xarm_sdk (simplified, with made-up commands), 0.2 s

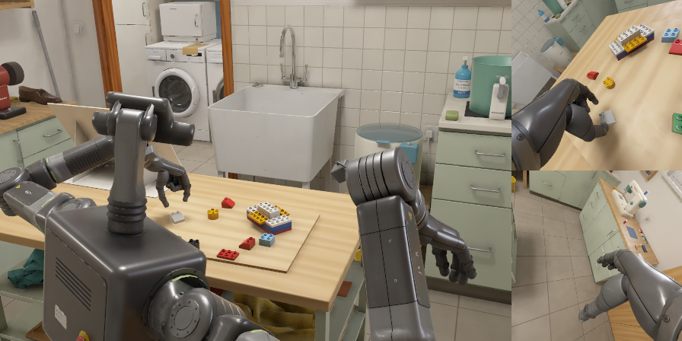R 329 -406 233, 0 0 -100, 98 -20 0, 96, tips 15 -12 123, 21 106 124, 4 106 125, -13 107 122, -28 104 102. L 407 413 73, -1 -11 -99, -100 10 0, 27, tips 15 -18 124, 15 -76 125, 6 -43 74, -10 -40 66, -22 -39 59. Base. Camera -296 -776 687, 60 71 -36, 76 -65 -3
right.set_servo_cartesian([329.0, -405.8, 232.8, 180.0, -0.2, 78.6])
right.set_gripper_position(850)
right.move_thumb(15.0, -12.0, 123.1)
right.move_index(21.1, 105.7, 124.2)
right.move_middle(4.0, 106.3, 125.3)
right.move_ring(-12.5, 106.7, 121.6)
right.move_little(-28.1, 104.4, 102.2)
left.set_servo_cartesian([407.3, 412.9, 73.0, -179.8, -6.4, -95.5])
left.set_gripper_position(238)
left.move_thumb(15.3, -17.7, 124.2)
left.move_index(15.0, -75.7, 125.4)
left.move_middle(6.3, -43.4, 73.7)
left.move_ring(-10.2, -40.0, 65.8)
left.move_little(-21.6, -39.1, 59.5)
base.move(0.0, 0.0, 0.0)

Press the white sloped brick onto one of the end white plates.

right.set_servo_cartesian([328.8, -405.6, 232.5, 179.9, -0.2, 78.6])
left.set_servo_cartesian([406.4, 410.8, 72.4, -180.1, -1.5, -95.5])
left.set_gripper_position(242)
left.move_thumb(15.4, -18.2, 124.2)
left.move_index(15.5, -74.9, 125.4)
left.move_middle(6.3, -43.9, 73.1)
left.move_ring(-10.2, -40.1, 66.0)
left.move_little(-21.3, -39.2, 59.4)
base.move(0.1, 0.0, 0.0)
